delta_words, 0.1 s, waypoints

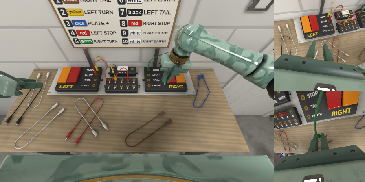R 132 442 346, -16 99 -3, 99 16 2, 11. L -395 389 284, 25 79 55, 91 0 -42, 26. Base. Head 0 57. Camera 605, 0 84 54, 100 0 0

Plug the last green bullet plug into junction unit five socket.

R left 58 up 4 away 36 tipaway 15 ccw 10 close 11 L right 1 away 1 ccw 1 B500499500 E498500
